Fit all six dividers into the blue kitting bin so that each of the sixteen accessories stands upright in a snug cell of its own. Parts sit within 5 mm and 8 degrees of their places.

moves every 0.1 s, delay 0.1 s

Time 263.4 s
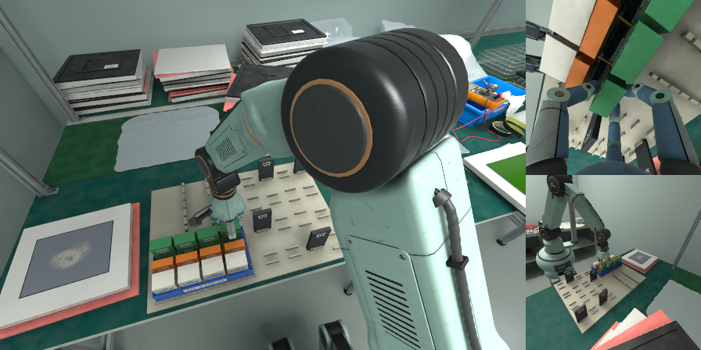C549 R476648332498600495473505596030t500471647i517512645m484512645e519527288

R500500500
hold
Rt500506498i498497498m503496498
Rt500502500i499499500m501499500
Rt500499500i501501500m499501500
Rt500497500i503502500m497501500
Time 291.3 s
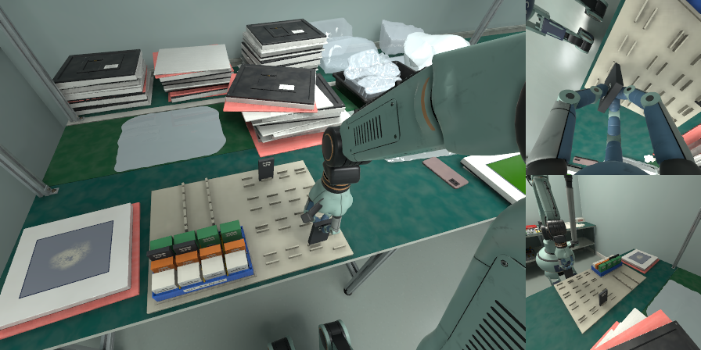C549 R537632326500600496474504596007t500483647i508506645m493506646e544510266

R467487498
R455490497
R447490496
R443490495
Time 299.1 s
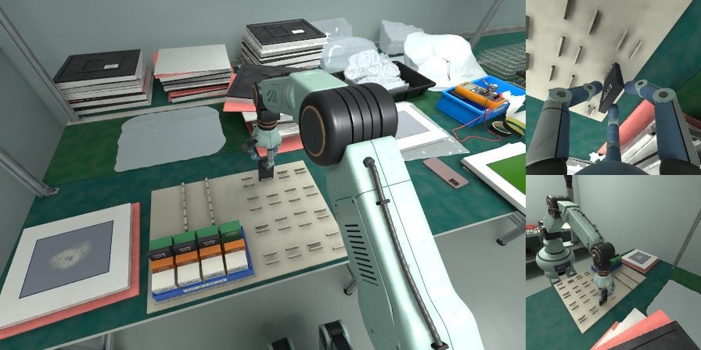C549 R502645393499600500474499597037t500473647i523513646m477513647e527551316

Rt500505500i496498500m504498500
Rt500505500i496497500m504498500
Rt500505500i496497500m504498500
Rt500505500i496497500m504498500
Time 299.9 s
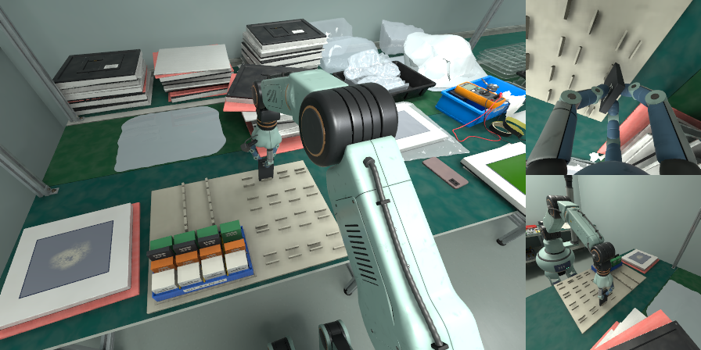C549 R502645393499600500474499597017t500484647i515509647m485509647e527551316

Rt500504498i497497498m503498498
Rt500510497i493495496m505497496
Rt500511496i491494495m505496496
Ri493495497m505494497
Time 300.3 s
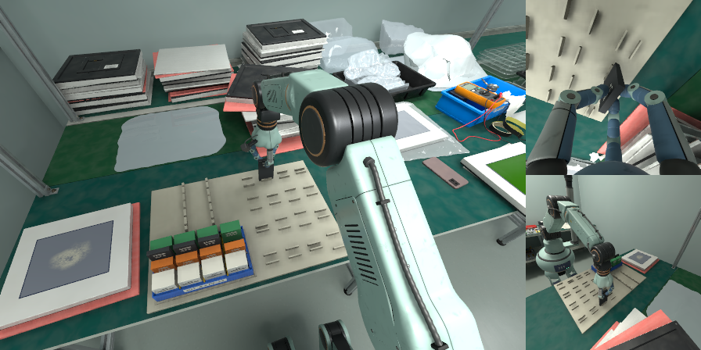C549 R502645393499600500474499597013t500485647i513508646m488508646e527551316

R500496500499500500500t500508497i495494497
R500490500497500499500i497494498
R500483500496500499500m503493497
R499475500497500499500
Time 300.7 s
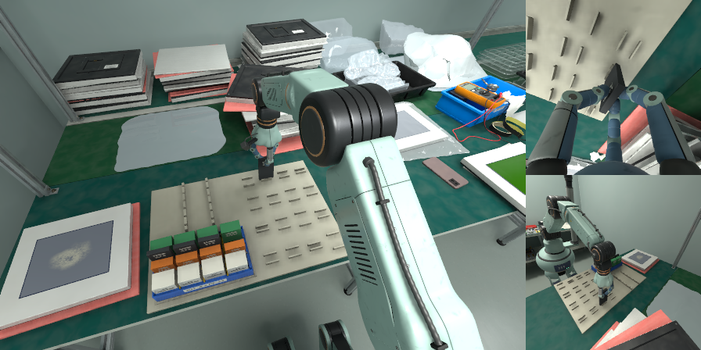C549 R502643393499600498474502597011t500485647i510508645m490508646e527551316

R498472495i495495497m505495497
R495477486
R491481474
R487483463
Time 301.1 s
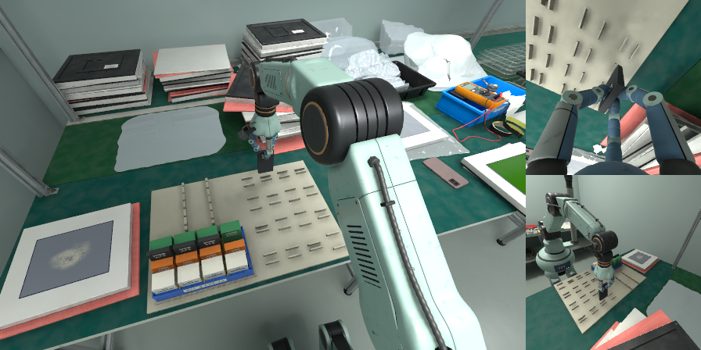C549 R501632390500600496474504596010t500485647i509508645m490508645e527547313

R484482453
R482481448
R481480445
R481481445i497494498
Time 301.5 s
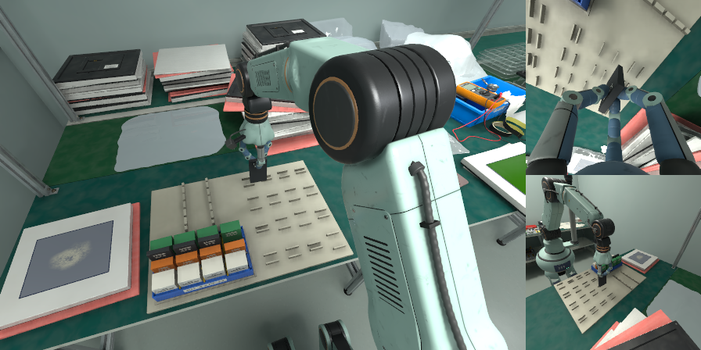C549 R494625371500600496474504597009t500485647i509508645m491508645e526532299

R481481445
R480480444
R480480445
R482481449
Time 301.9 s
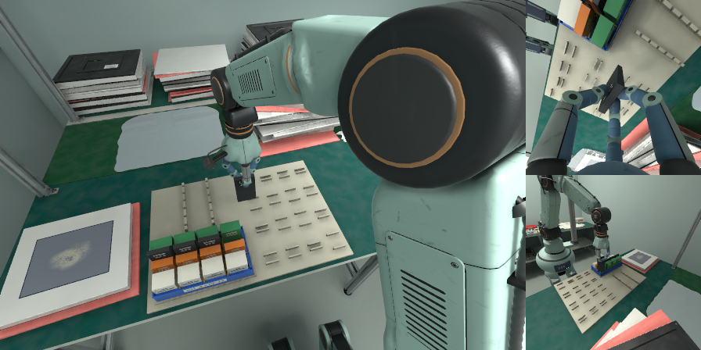C549 R486617347500600496474503597009t500485647i509508645m491508645e529520283

R485487457
R488494466
R491502478t500509496m502495498
R495509489t500508496i496495497m504495497
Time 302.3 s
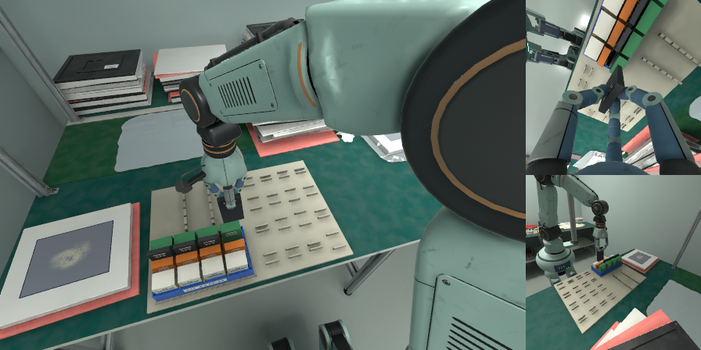C549 R479611328500600496474504597009t500485647i509508645m491508645e532514272

R498511496
hold
hold
hold
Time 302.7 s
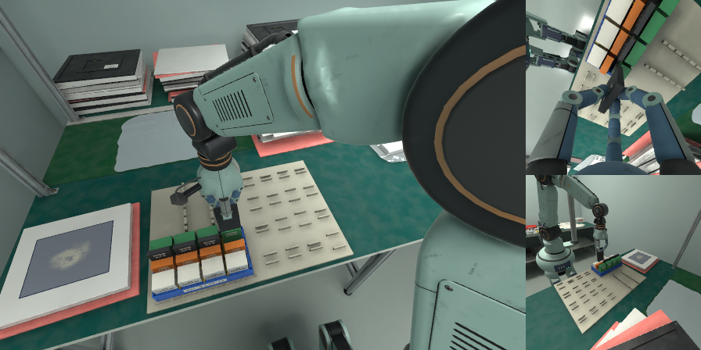C549 R478615324500600496474504597009t500485647i508508645m491508645e531514271

R501504500498499501500
R501509500496499501500
R501515500497499500500
R500520500498499500500
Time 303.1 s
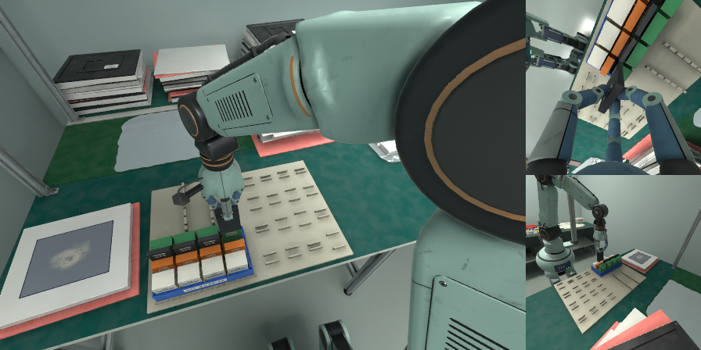C549 R478616324499600493473507596009t500485647i508508645m491508645e531515273

R500526500
R500531500
R500529500
R501525500
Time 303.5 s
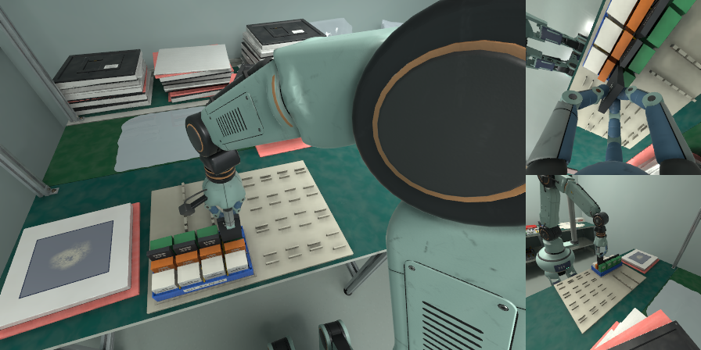C549 R478628324499600491472509596009t500485647i508508645m491508645e527517277

R500523500
R500521500
R500517500
R500511500
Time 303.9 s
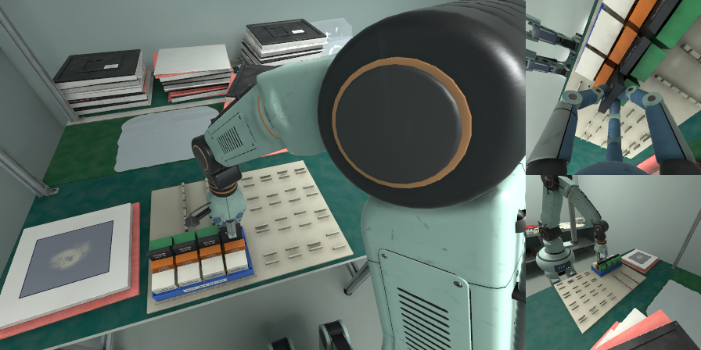C549 R478638324499600491472509596009t500485647i508508645m491508645e523521282

R500506500i498495498m503495498
hold
hold
hold
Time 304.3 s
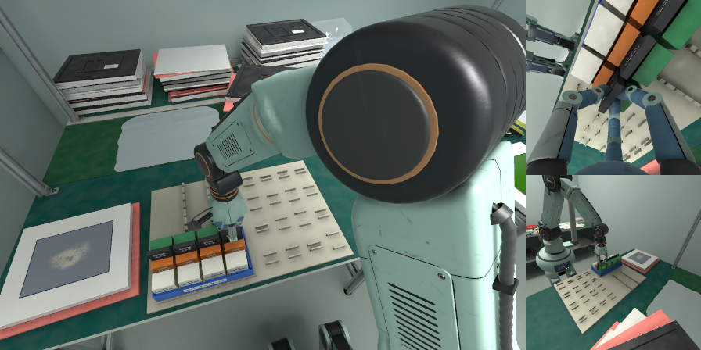C549 R478642324499600491472509596009t500485647i508508645m491507645e522522283

Rt500504498i499497499m501498499
Rt500499500i499500500m500500499
Rt500498500i502501500m498501500
Rt500496500i504502500m496502500
Rt500493499i509504500m492504501
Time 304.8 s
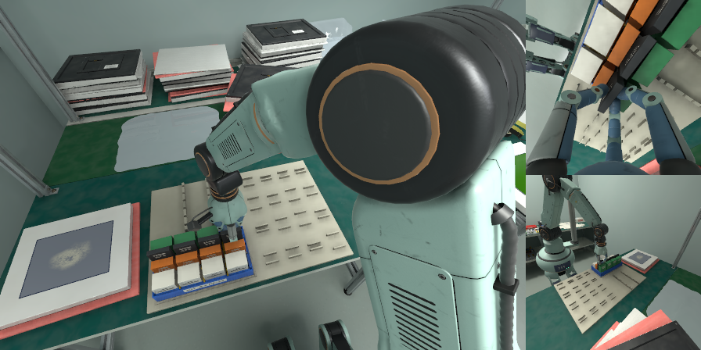C549 R478641324499600491472509596011t500483648i508508645m491508645e522522283

Ri508503501m492503501
Rt500497499i507502501m494502501
Rm495501502
R500498500t500501500i502500501m496501502
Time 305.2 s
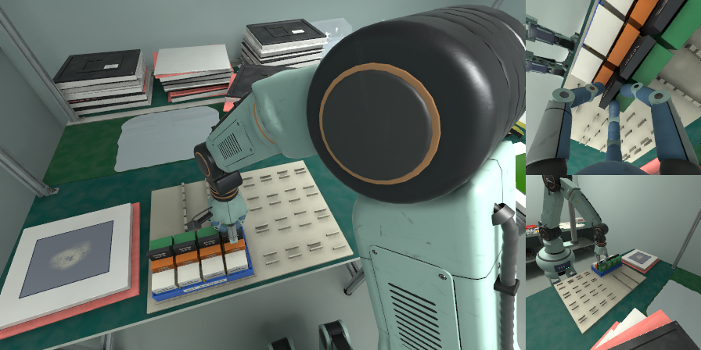C549 R478641324499600491472508596026t500476647i517511646m484511645e522522283

R500493500i501500501m496501502
R500484500
R501474500m499500500
R503468503501500500500m501500499
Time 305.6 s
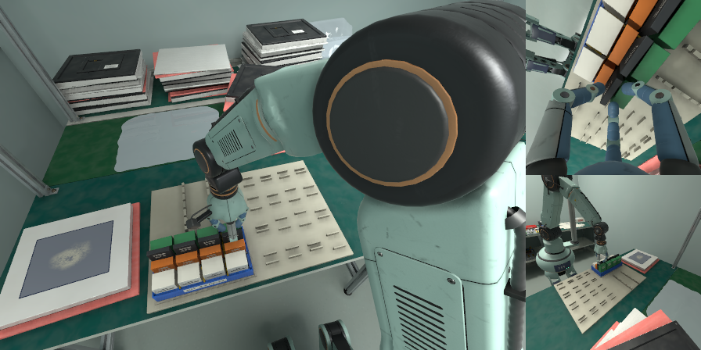C549 R478638324499600491472509596029t500477647i519512647m480512647e524520281

R507468508502500500500
R511472515504500500500
R515477519505500500500
R514484517505500500500
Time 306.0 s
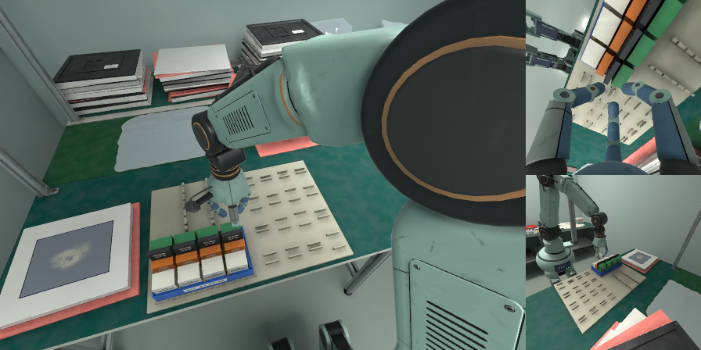C549 R481624328499600495472505596028t500477647i519512647m481511646e529516276

R510490513504500500500
R506494508
hold
hold
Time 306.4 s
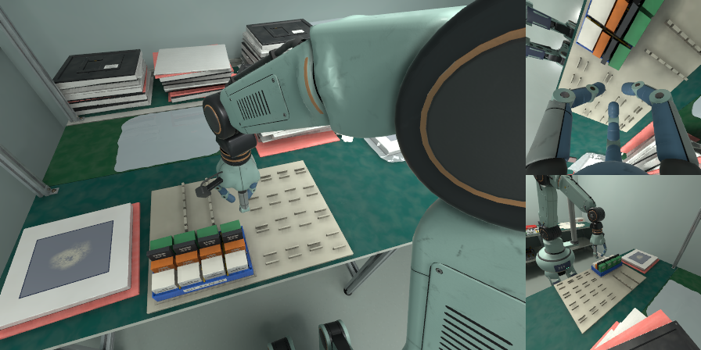C549 R486619334498600500472500596028t500477647i519512647m481511646e532515274

hold
hold
hold
hold
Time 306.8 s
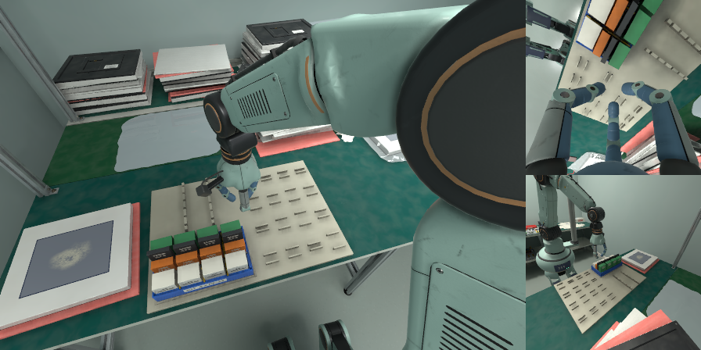C549 R486619334499600500472500596028t500477647i519512647m481511646e532515274

hold
hold
hold
hold
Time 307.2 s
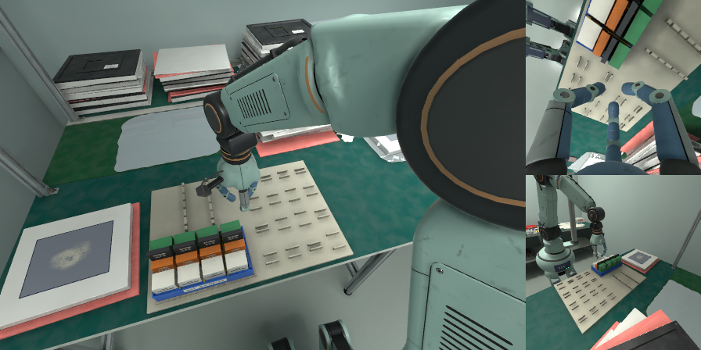C549 R486619334499600500472500596028t500477647i519512647m481511646e532515274

done
